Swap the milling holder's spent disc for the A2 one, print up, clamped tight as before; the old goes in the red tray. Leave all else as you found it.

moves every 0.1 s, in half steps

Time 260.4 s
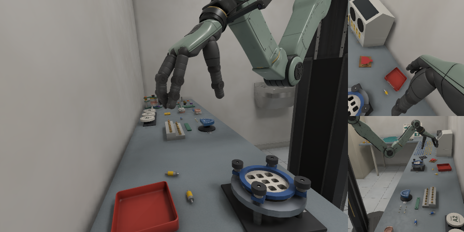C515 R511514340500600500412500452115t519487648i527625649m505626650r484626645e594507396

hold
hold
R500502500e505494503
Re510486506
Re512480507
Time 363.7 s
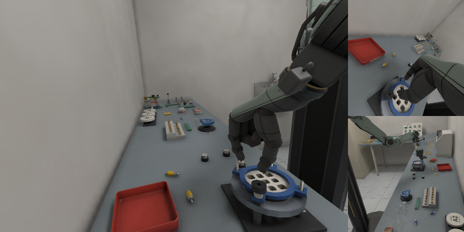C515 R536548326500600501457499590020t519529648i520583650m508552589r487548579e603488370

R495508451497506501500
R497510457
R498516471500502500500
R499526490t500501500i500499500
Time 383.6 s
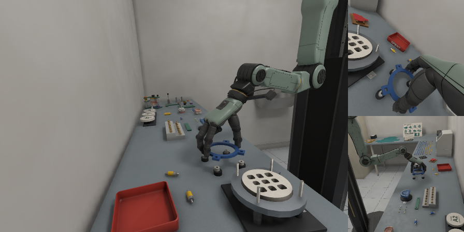C515 R534566376500600500403500474103t520496649i531618650m508618650r487552567e639516426

R500550500500500500500t500526502i499487502m500486501
R503530499t500512501i499494501m500494500
R500510500t500499500i500501500m500500499
Rm500501500
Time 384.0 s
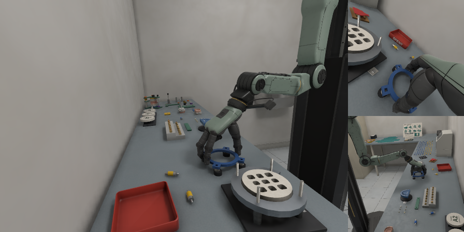C515 R534571376500600500403500474106t520494649i531619650m508619649r487552567e640516426

Ri500501500
Rt500500501i500501500m500501500
Rt500499500i500502500m500502500
Rt500495499i500504499m500506500r500499502
Rt500495498i500504499m500506500r500498506
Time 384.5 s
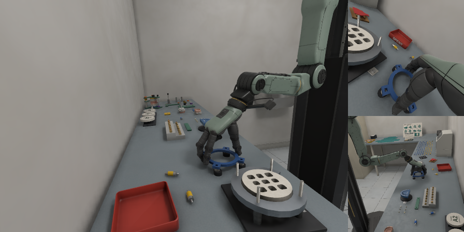C515 R534571376500600500403500474112t520491649i531622650m508622650r487552568e640516426

Rt500496499m500504500
Rr500499506
Rr500499506
Rr500499505
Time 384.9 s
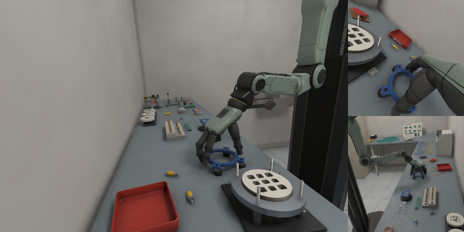C515 R534571376500600500403500474115t520487647i531625649m508626650r487550576e640516426

Rr500499504
Rr500499502
hold
hold
R500480500
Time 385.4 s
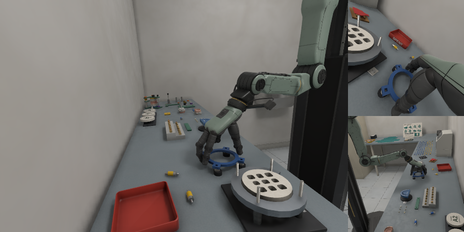C515 R534571376500600500403500474115t520487647i531625649m508626650r487548580e640516426

R501460498
R503442495499502502500
R504430489500504504500
R510424471499504506500
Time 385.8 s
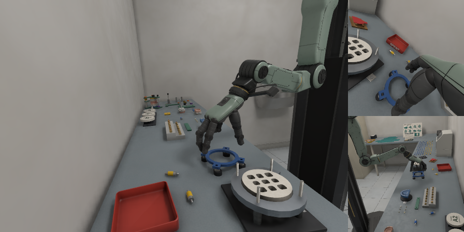C515 R535561375499600500403499475115t520487647i531625649m508626650r487548580e640516426

R513426448498506508500t500502500i500495501m500498500
R519448426499508511500t500505501m500495500
R523474410499510511500m500495500
R526492405499510511500t500506501i500498500m500499500
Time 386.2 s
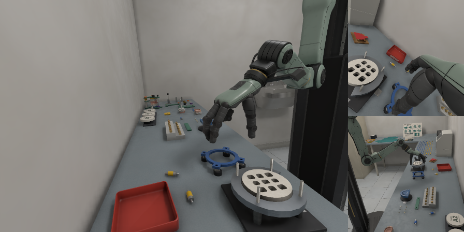C515 R539547359490600499402490482111t520491648i531620650m508622650r487548580e637515423

R526498402499510511500t500502500i500499500m500498500
R526502402497508510500
R526508405497506510500
R523524419498506508500t500499500
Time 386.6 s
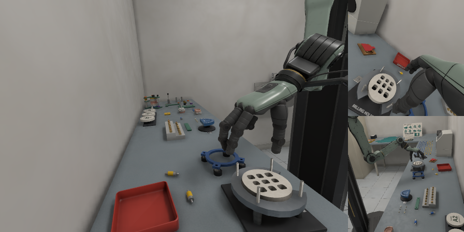C515 R544547337482598499402482489107t520493648i531619650m508620650r487548580e633514414

R518540436497504505500
R509554464
R501560489
R500556500
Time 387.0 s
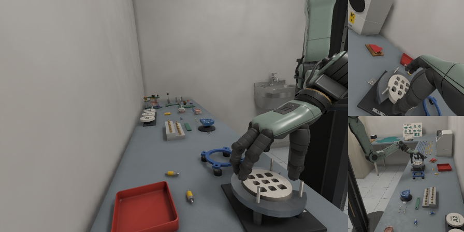C515 R546559328479598498403479491108t520492648i531619650m508620650r487548580e632513410

R501546503
R501526503500500500500
R499508502
R500504500
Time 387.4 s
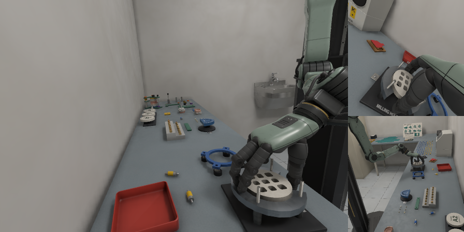C515 R546564328479598498403478491108t520492648i531619650m508620649r487548580e632513410

Rt500503500i500498500m500497500
Rt500506500i500495500m500494500
Rt500509500i500492500m500490501
Rt500506500i500495500m500488501
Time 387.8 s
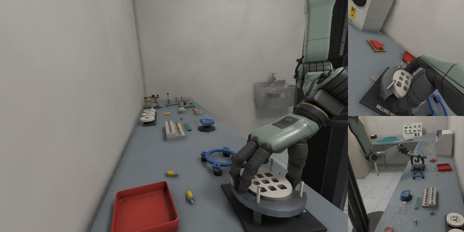C515 R546564328478598498403478491099t520498649i531614650m508618649r487548580e632513410

Rt500506500i500495500m500494501
Rt499501500i500501500m500494500
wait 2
Ri500499500m500494500
Rm500494501
Rm500494501
Rm500494501
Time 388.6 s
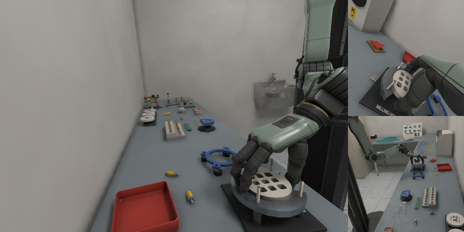C515 R546564328478597498403478491095t519500648i531614650m508615649r487548580e632514410

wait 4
Rm500499500
Rt501508501i500496501m500496501r500500499
Rt501515501i499493501m500493500r500500497
Rt501519501i499490501m500490500r500500496
Rm500489500
Ri499489501r500500497
Rt500516500r500500497
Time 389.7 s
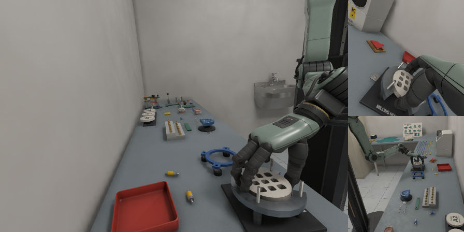C515 R546564328478597498403478491091t520503649i531613650m508615649r487548575e632514410

Rr500500497
Rr500501497
Rr500501497
R499502502
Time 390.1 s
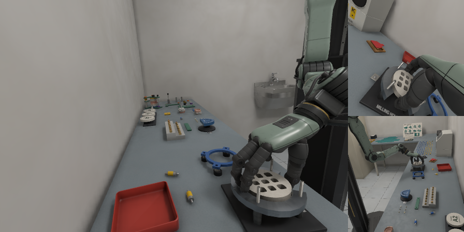C515 R546564328478597498403478491091t519504649i531613650m508615649r487549571e632514410

R499500502r500501497
R499498502
hold
R500498500r500502499
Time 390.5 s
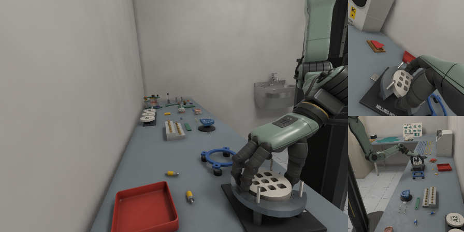C515 R546564328479598498403478491091t519503649i531613650m509614649r487550568e632514410

R502496501
R500494500
R500492500
R500486500
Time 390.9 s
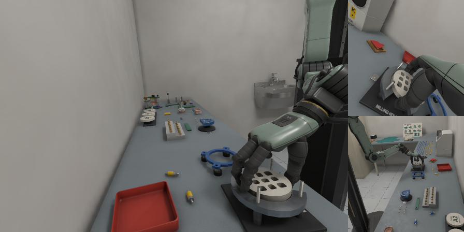C515 R546563328479598498403479491091t519503649i531613650m509613650r487552568e632514410

R500484500
R500486500
R500488500
R496490500
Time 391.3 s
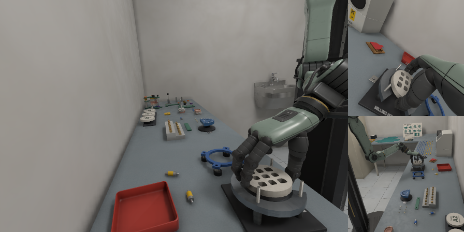C515 R546561328479598498403479491091t519503649i531613650m509613650r487552568e632514410

R493496501
R491502500
R491504500
R496508500
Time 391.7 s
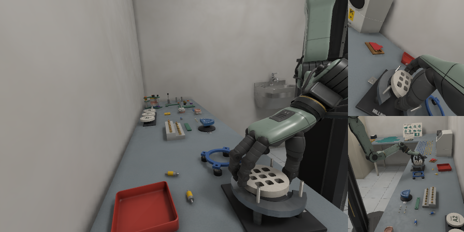C515 R544561328479598498403479491091t519503649i531613650m509613650r487552568e631513409

R500514500
R502518501
R502516501
R502514501
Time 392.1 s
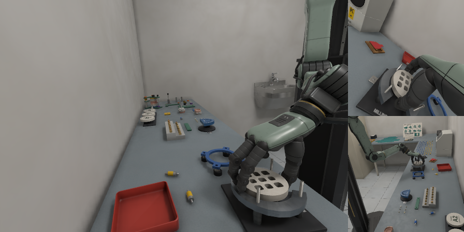C515 R544563328479598498403478491090t519504649i531612650m508613649r487552568e631513409

hold
hold
R501494503
R501478503
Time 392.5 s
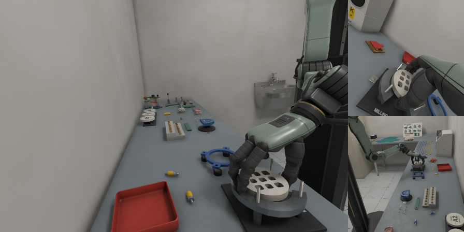C515 R544563328479598498403479491090t519504649i531612650m508613650r487552568e632513409

R500466500
R500460500
R500460500
R496460500
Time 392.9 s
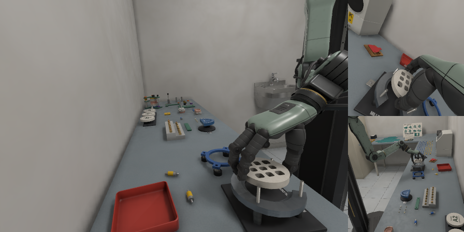C515 R544556328479598498403479491090t519504649i531612650m508613650r487552568e631513409

R479456500501492498500
R456452500502484497500
R427454503503474495500
R407462502504464493500
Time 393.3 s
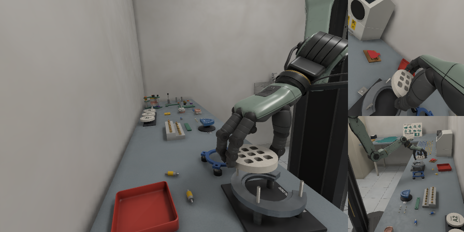C515 R535546328482598497404482479090t519504649i531612650m508613650r487552568e626512407

R400472503505460491500
R400476503505456491500
R401480501504454493500
R401482501504454493500
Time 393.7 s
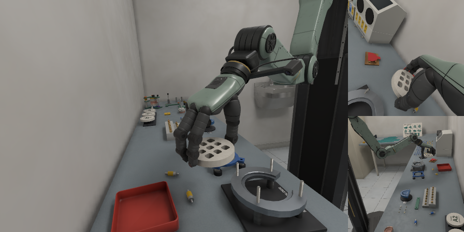C515 R513541329490599497415490448090t519504649i531612650m508613650r487552568e609506401

R407482502504458493500
R413484504504462493500
R421488501503468495500
R431488500502474497500
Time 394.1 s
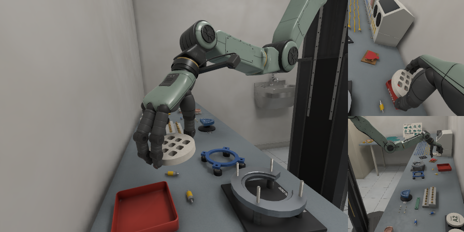C515 R494538329496600499434497425090t519504649i531612650m508613650r487552568e587493397

R440488501502480497500
R444488501502482497500
R449490501501484498500
R454492499501488498500
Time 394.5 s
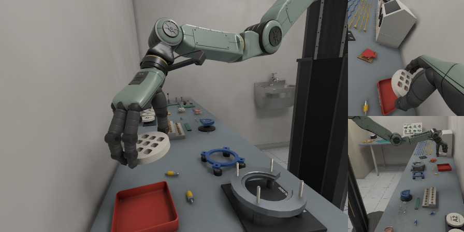C515 R481536330500600500446500416090t519504649i531612650m508613650r487552568e571478394

R472494500
R491494500
hold
R502496501499500502500
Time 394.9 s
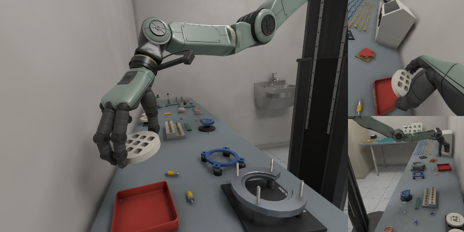C515 R477536330500600500448500414090t519504649i531612650m508613650r487552568e567472393

hold
hold
R500504500
R501516498e498514499
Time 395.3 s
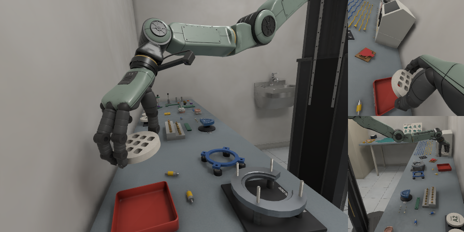C515 R477536330500600500448500414090t519504649i531612650m508613650r487552568e567472394

R501530498e498530499
R500542500e498538499
R497544501e497536501
R500540500e498536499
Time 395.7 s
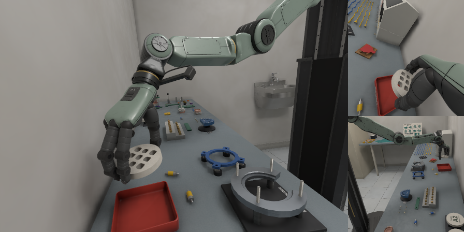C515 R477545330500600500448500414090t519504649i531612650m508613650r487552568e567479393

R502532501e500536500
R502532501e500536500
R500534500e498536499
R500534500e498538499
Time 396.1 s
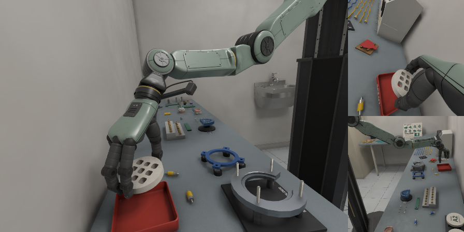C515 R477554330500600500448500414090t519504649i531612650m508613650r487552568e567487393

R500532500e500538500
R502534501e500536500
R502532501e500534500
R500528500e498534499
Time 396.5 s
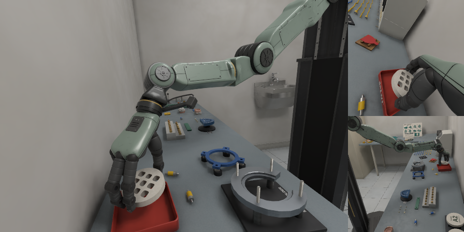C515 R477562330500600500448500414090t519504649i531612650m508613650r487552568e567495393

R500520500e500538500
R500508500e498526499
hold
hold
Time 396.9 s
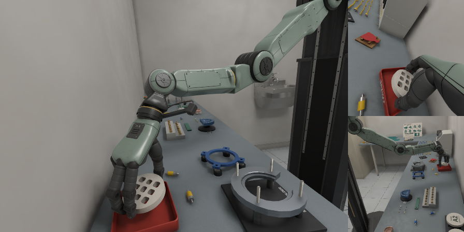C515 R477564330500600500448500414090t519504649i531612650m508613650r487552568e567501393

hold
hold
R494512499
R489524499
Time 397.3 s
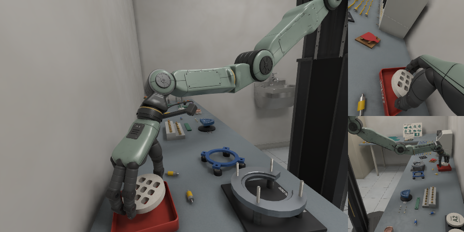C515 R476566330500600500448500414090t519504649i531612650m508613650r487552568e566499393

R491528500
R498526499
R500526500
R500522500t501512500i500493500m499494500
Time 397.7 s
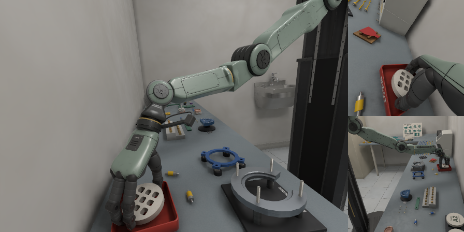C515 R475572329500600500448500414090t519504649i531612650m508613650r487552568e563495392

R500512500t500504500i500498500m500498500
Rt500499500i500501500m500501500
hold
Ri500501500m500501500
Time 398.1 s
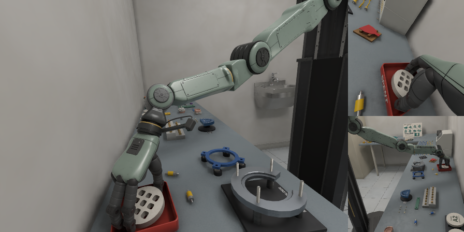C515 R475574329500600500448500414094t519501648i531614650m508614650r487552568e563494392

Rt500500501i500501500m500501500
Rt500498500i500503500m500503500
Rt500493500i500505500m500506500r500498503
Rm500507500r500499506
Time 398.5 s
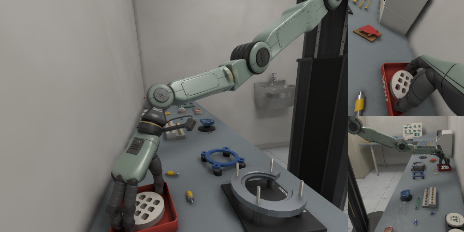C515 R475574329500600500448500414103t519496649i531618650m508618650r487551569e563494392

Rt501496500i500501500m500506500r500499506
Rr500499507
Rr500498505
Rr500498505
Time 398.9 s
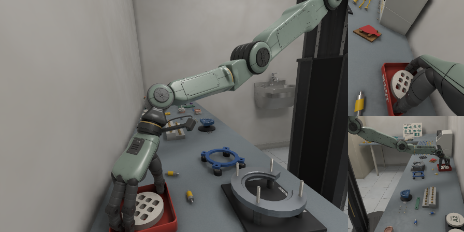C515 R475574329500600500448500414106t520494649i531618650m508621650r487549577e563494392

Rm500501500
hold
R500498500m499500500
R500482500m499499500
R500464500
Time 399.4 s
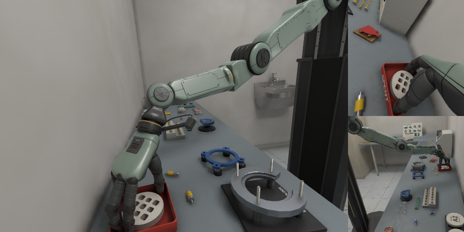C515 R475572329499600500448500414106t520494649i531618650m508622650r487548580e564495392

R500454500m500498500
R500450504t500498500i500502500m501500500
R502452522501504498500t500495500i500505500m501503500
R501456542500508500500m500503500
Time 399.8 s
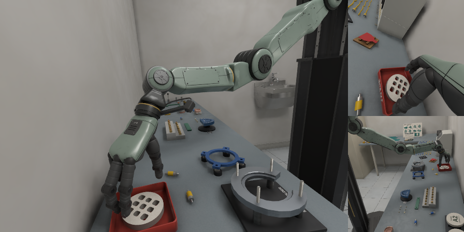C515 R475561331499600500447500415110t520492648i531621650m508621650r487548580e566500394

R502460558500510500500
R502460574500514500500
R501462588500518500500
R503468596501520498500
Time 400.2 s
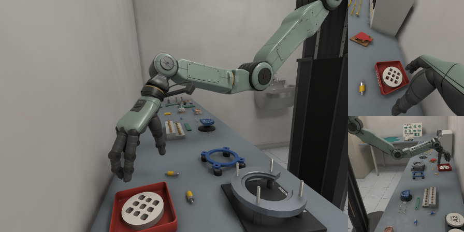C515 R476552347498600500438499421115t520489648i531623650m508623650r487548580e571510402

R502472598501522498500
R501474599500524500500
R500476598500526500500
R499480600502526501500
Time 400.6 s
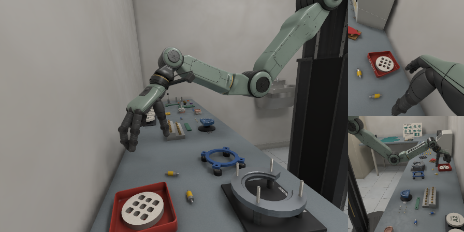C515 R476546369498600499425498434114t520489648i531623650m508623650r487548580e576517412

R497482599502528501500
R497484599500530500500
R494484600500530500500
R494486600502530501500
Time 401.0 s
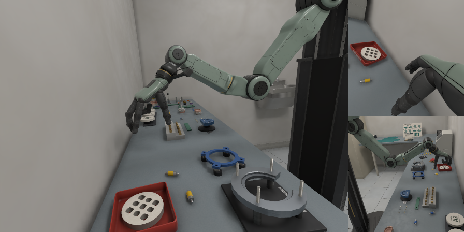C515 R476542391497600499412497452114t520489648i531623650m508623650r487548580e579521420

R493486597502532501500
R492486596502532501500
R489488597502532501500
R489492597502532501500
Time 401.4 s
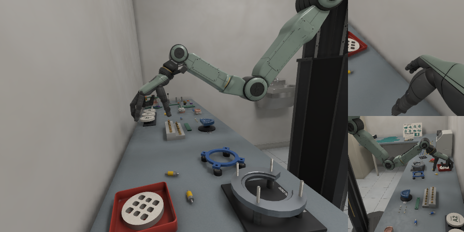C515 R474539413496600501403496475114t520489648i531623650m508623650r487548580e580523426

R489492597501532503500
R486490598501534503500
R484490597502534501500
R481492595502532501500
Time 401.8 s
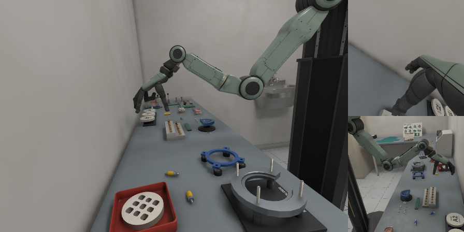C515 R471537435495600502400495501114t520489648i531623650m508623650r487548580e580522433

R479492594501532503500
R480492597501532503500
R480492597501530503500
R476492595501530503500
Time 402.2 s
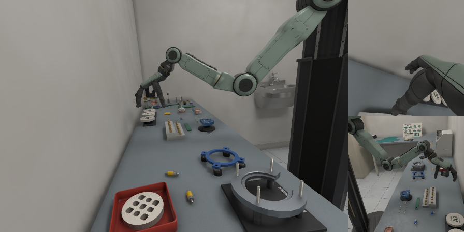C515 R466535457494600503403493525114t520489648i531623650m508623650r487548580e576518439

R475494594502530501500
R474494595502528501500
R474494595501526503500
R472494594502526504500
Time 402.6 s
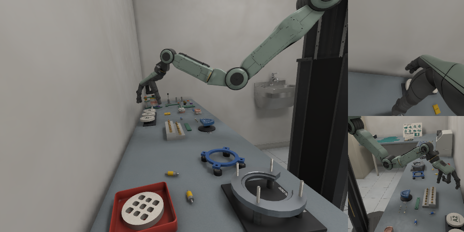C515 R461534478494600504411493545114t520489648i531623650m508623650r487548580e570511447

R471494596502524504500
R470494593501522503500
R470494593501520503500
R469494591502518501500
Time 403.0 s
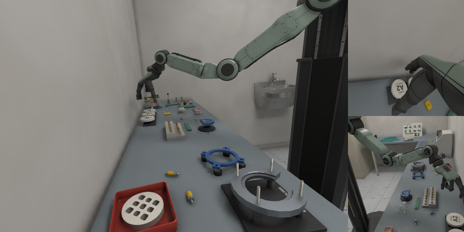C515 R454533500494600505421492560114t520489648i531623650m508623650r487548580e563500455

R472494583502516501500
R477494565502512504500
R484496544501508503500
R493498521
